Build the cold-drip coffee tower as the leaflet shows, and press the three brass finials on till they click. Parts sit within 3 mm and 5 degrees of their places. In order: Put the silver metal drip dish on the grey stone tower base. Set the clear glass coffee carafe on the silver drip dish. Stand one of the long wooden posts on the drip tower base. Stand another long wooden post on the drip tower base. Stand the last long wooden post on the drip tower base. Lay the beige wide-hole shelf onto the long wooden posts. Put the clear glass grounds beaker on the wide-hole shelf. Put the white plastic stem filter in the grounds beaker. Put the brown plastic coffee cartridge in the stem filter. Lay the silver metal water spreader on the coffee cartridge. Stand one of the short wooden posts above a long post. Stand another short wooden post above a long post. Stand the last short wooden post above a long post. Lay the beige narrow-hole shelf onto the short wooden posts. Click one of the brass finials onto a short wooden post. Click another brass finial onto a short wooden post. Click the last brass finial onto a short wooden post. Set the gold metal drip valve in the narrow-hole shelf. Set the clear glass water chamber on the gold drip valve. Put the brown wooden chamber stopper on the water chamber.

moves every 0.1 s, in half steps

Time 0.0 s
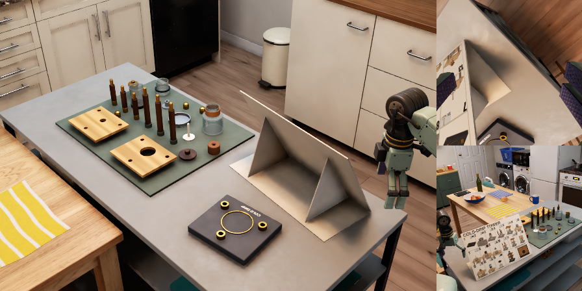C536 R603712498500600500498500400120e658681432

hold
R500496500
R500484500e500484500
R500466500e500466500
R500450500e500454500
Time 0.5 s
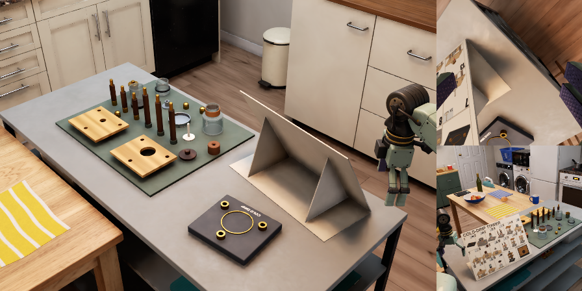C536 R603709498500600500498500400120e658677432

R500444500e499450502
R500448500e499452502
R500454500e500454500
R500456500e500456500
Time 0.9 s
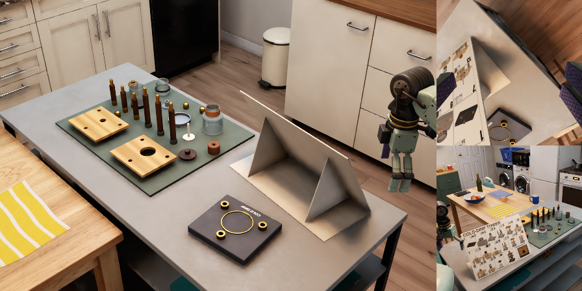C536 R603698498500600500498500400120e658668433

R500454500e500454500
R500454500e500454500
R500462500e501456498
R500476500e502466496
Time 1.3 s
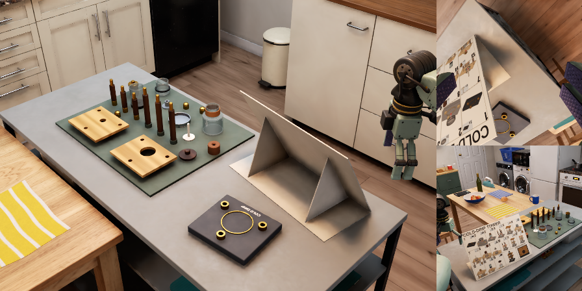C536 R603689498500600500498500400120e658658433

hold
R500498500
hold
hold
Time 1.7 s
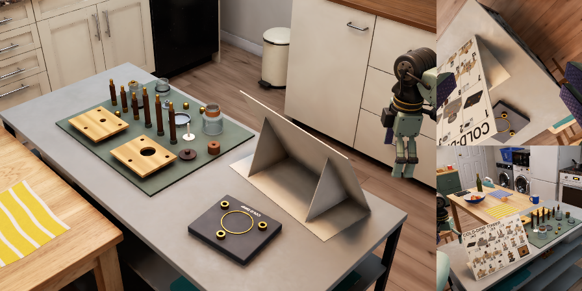C536 R603688498500600500498500400120e658656432

hold
hold
B500499501
B501497501
B501494502
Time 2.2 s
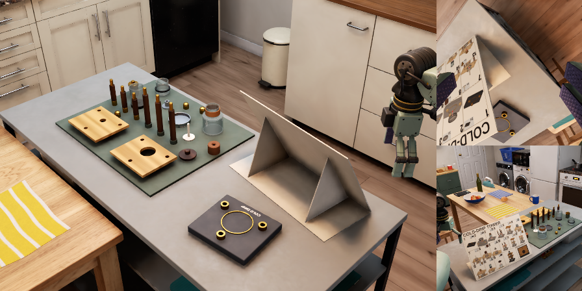C536 R603688498500600500498500400120e658656432

B502492503
B502490505
B503489505
B503487506
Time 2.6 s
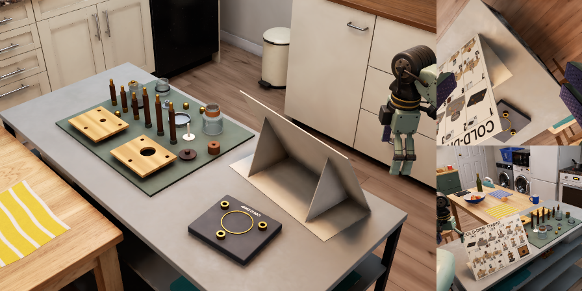C536 R602688501500600500500500400120e658656435

B504485506
B505483508
B505481508
B505479509
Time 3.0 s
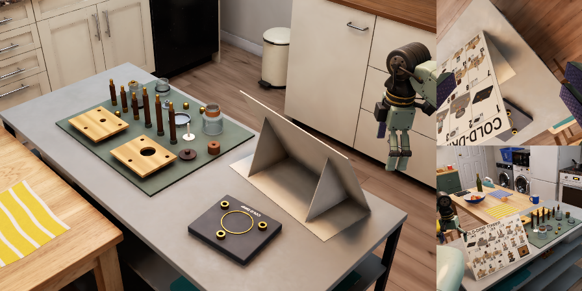C536 R601688505500600500502500400120e658656440

B505477510
B506476511
B507474512
B507472512
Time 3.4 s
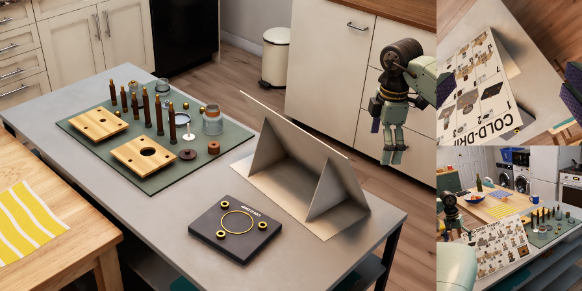C536 R598688510500600500505500400120e657656447

B508470513
B508469513
B509468515
B509466515
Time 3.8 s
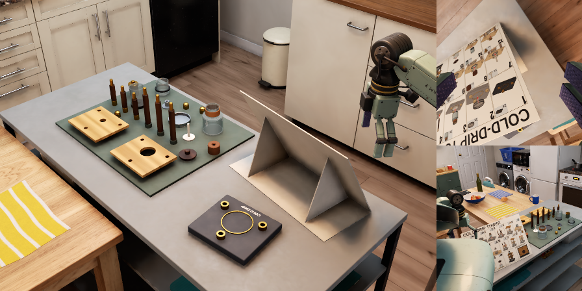C536 R595688518500600500509500400120e656656457

B509464516
B509463516
B510462517
B510460518
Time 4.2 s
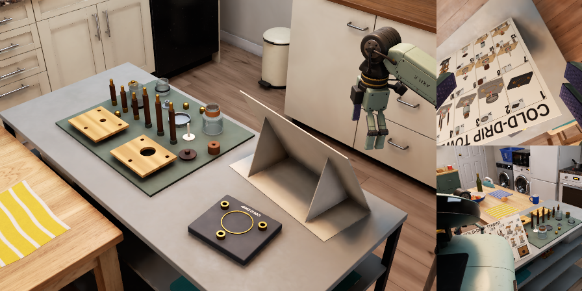C536 R591688526500600500514500401120e655656468

B511459518
B511458519
B511457519
B511457519
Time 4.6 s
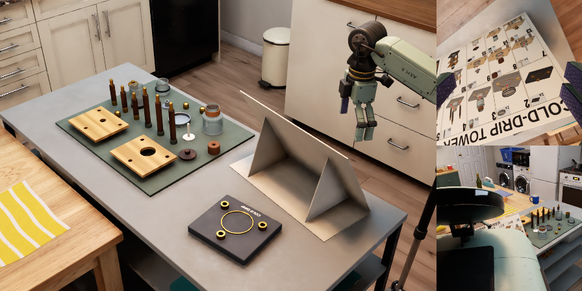C536 R585688535500600500519500402120e653656480

B512455520
B512455520
B512453521
B512454521
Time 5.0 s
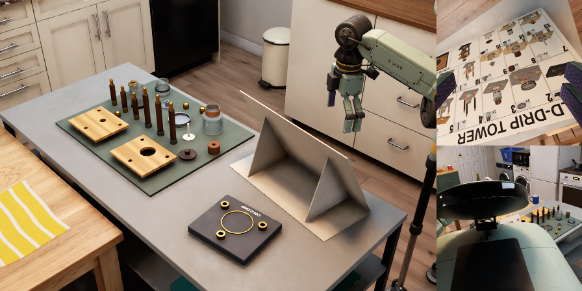C536 R579688544500600500525500403120e649656493

B513453521
B513453520
B513451521
B512451522
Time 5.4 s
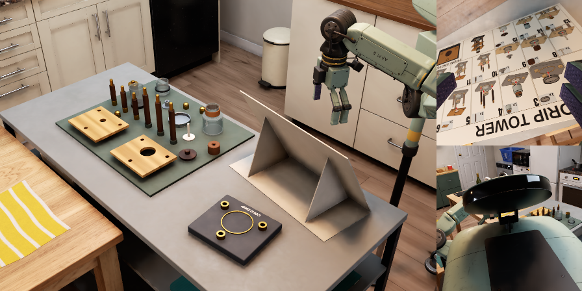C536 R572688554500600500531500405120e645656507

B513450522
B513451522
B513450522
B513450522
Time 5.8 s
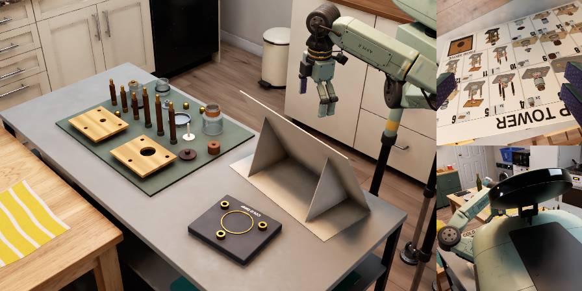C536 R564688563500600500537500407120e640656521

B513450522
B513452521
B513452522
B513452522
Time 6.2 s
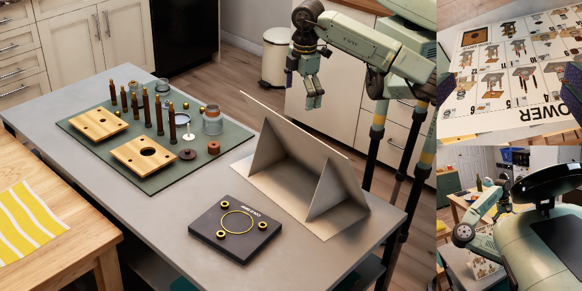C536 R555688571500600500542500409120e634656535

B513452521
B513452521
B512453521
B512454521
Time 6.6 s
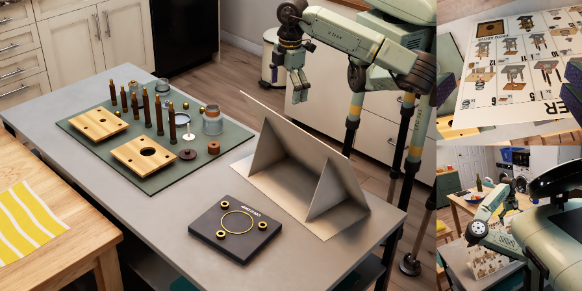C536 R546688580500600500548500412120e627656547

B511455520
B511456519
B511456519
B512456519
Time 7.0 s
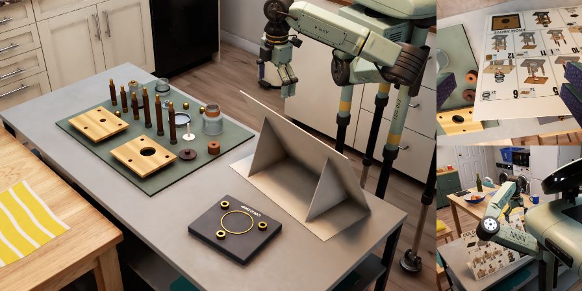C536 R538688587500600500553500415120e620656559

B511458519
B511459518
B510460518
B510461517
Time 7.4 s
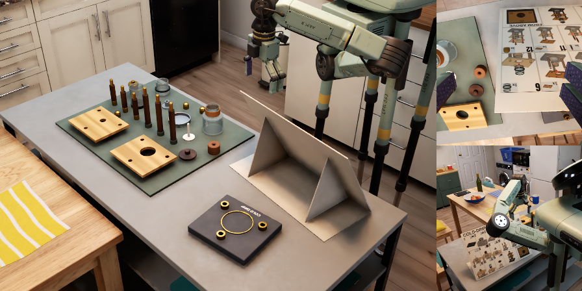C536 R529688592500600500557500418120e613656569

B510463517
B510464516
B509465515
B508466515
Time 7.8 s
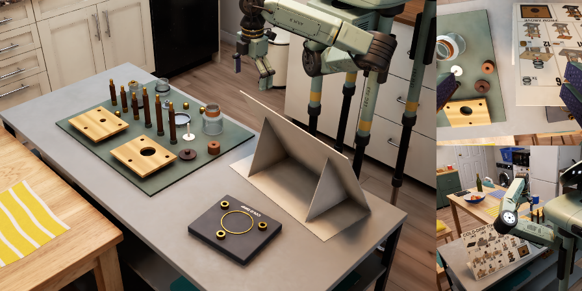C536 R522688597500600500561500420120e606656578

B508469514
B508470514
B507472512
B507473511
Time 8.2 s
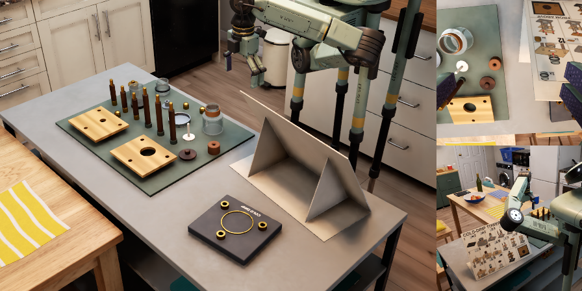C536 R515688601500600500564500423120e600656585

B506475511
B506477510
R501500498 B505479510
B505480509
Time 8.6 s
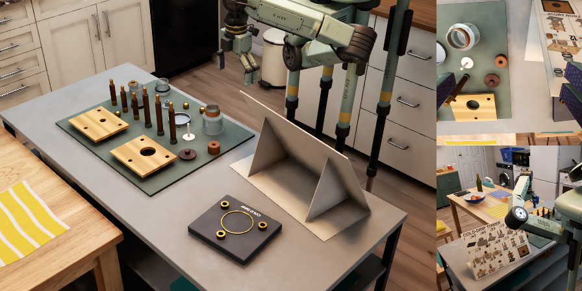C536 R511688603500600500566500425120e596656591

B504483508
B504484507
B504486506
B503488505
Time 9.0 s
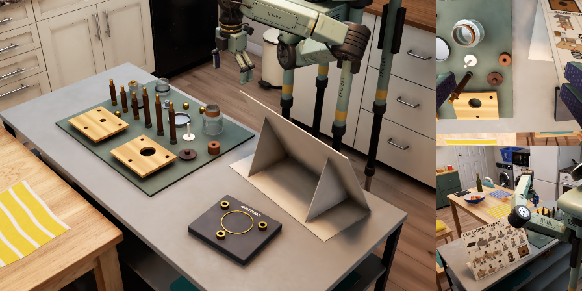C536 R507688605500600500567500426120e592656594

B502490504
B502492503
B502494503
hold
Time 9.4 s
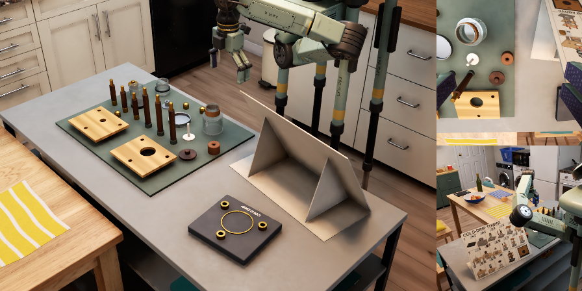C536 R505688606500600500568500427120e590656596

B500499501
hold
hold
hold
hold
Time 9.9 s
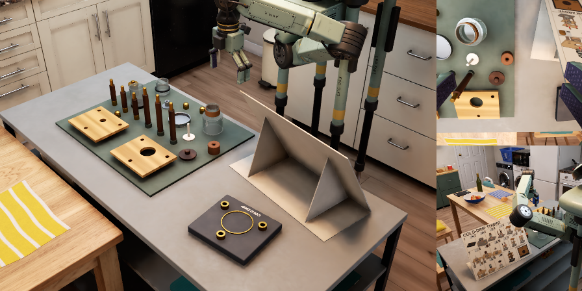C536 R505688606500600500568500427120e590656596

R507500508500494500500
R518500518500486500500
R533498532500478500500e531498513
R544498542500470500500e536512509
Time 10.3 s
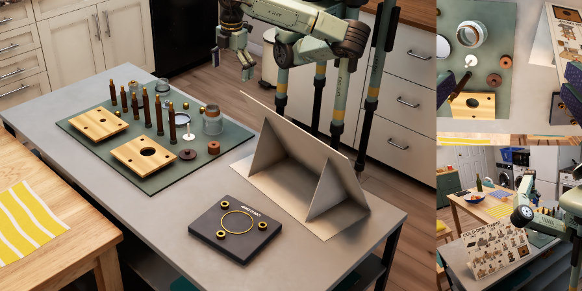C536 R509688609500600500574500433120e594656598

R551498547500464500500e537518507
R555500551501460498500e541514511
R557498552503460499500e545508517
R555498551503462499500e543510517
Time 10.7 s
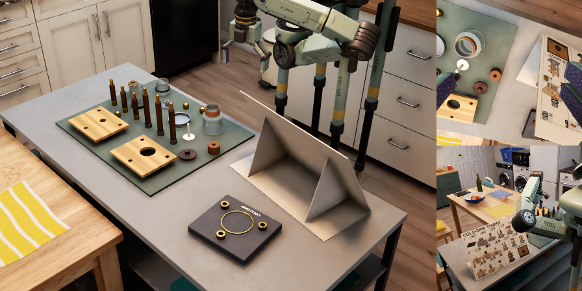C536 R520687619500600499589500455120e603658600

R555498551503462499500e540512518
R555500551501460498500e542508523
R554498549501462498500e544504528
R551498547501464498500e542504527
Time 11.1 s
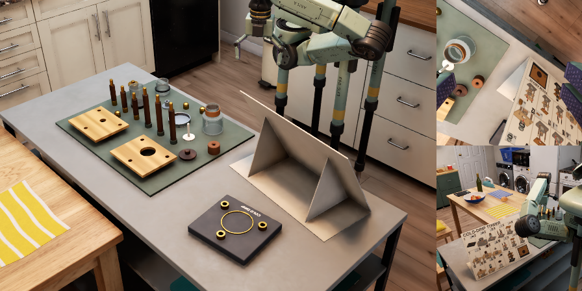C536 R531687630500600499598500482120e612660605

R538498536503472499500e534502526
R526500524503482499500e526498524
R514500511503492499500e514498513
hold
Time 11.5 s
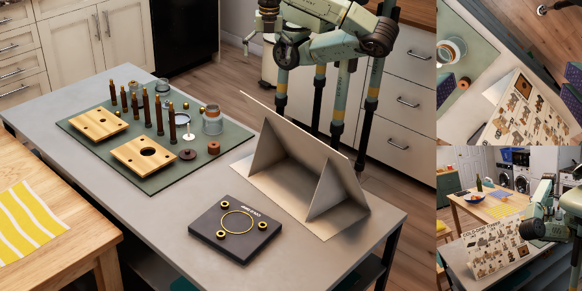C536 R537687635500600500600500496120e617660610

hold
hold
R484500501500496500475e479498483
R465504503500492500500e454496466
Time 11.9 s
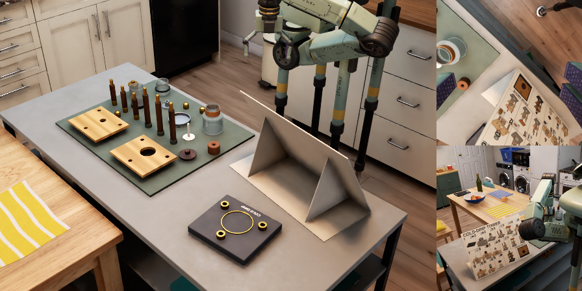C536 R537687635500600500600500497120e616660609

R437514505500486500500e423494449
R415522510500482500500e403488444
R401528512500478500500e395478455
R396532512499478502500e401466474
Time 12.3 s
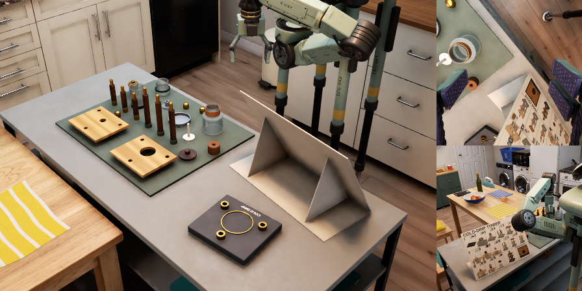C536 R521691637501600501600499509095e598657599

R393534510499476502500e392482470
R395532509499478502500e380510459
R393534510499478502500e370530456
R393536510499476502500e379520474
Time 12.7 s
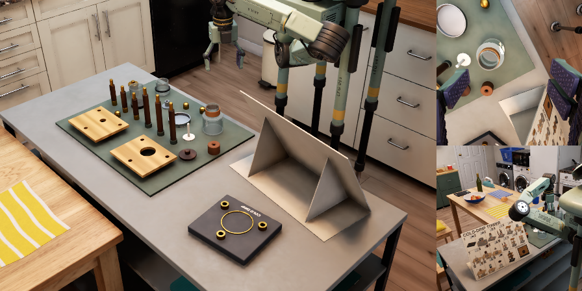C536 R500698639501600500597499525095e573656592

R393536510498476504500e385522484
R397532510498478504500e394520493
R399532511501478503500e395532496
R404530509501478503500e407526504
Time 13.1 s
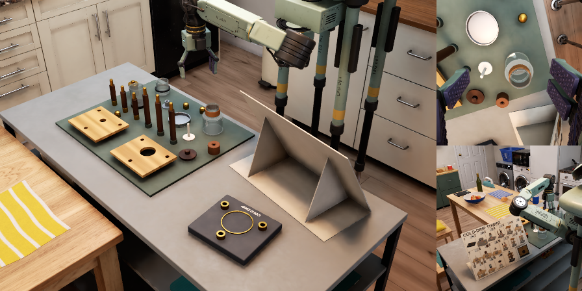C536 R478705642501600500591499540095e550661590

R428524507499484502500
R452516503498490504500
R477508502
R491502500
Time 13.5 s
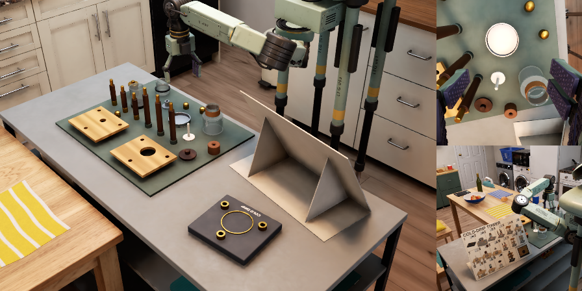C536 R467709643501600500588499548095e540662592

hold
hold
hold
Re509476509
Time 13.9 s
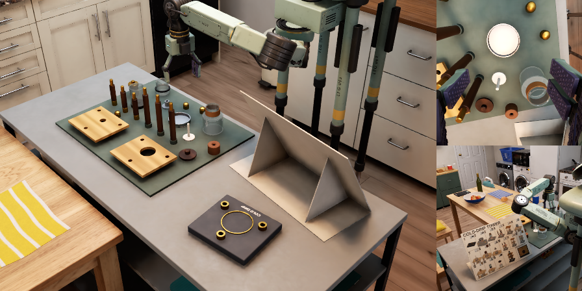C536 R467708643500600500588500548095e540662592

Re519450520
Re526436528
Re524442529
Re518452527
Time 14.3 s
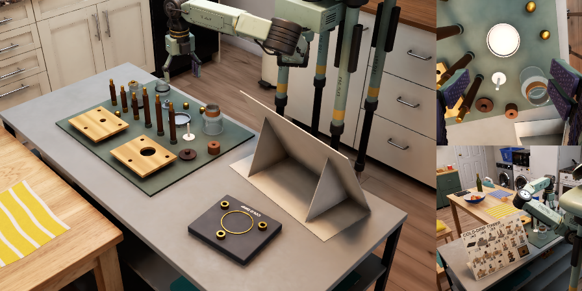C536 R467709643500600500588500548095e544651597

hold
hold
hold
R495514502e489518490
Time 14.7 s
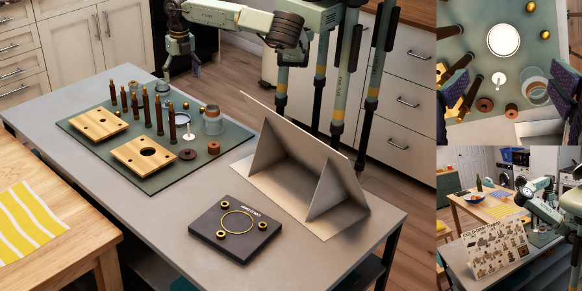C536 R467708643500600500588500548095e546648598

R488530503e474540481
R481546502e460564472
R479554501e458580468
R484564501e463582471
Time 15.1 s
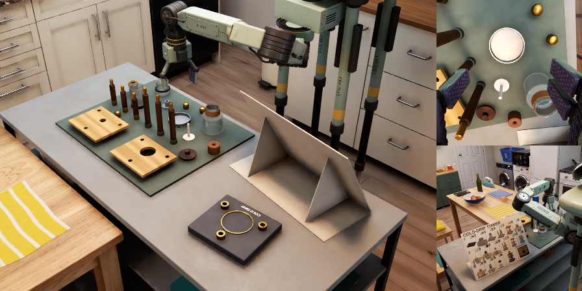C536 R463717643500600500588500548095e539660593

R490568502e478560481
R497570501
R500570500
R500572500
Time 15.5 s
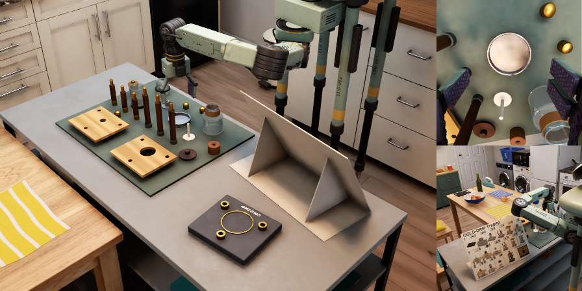C536 R462731643500600500588500548095e535670590

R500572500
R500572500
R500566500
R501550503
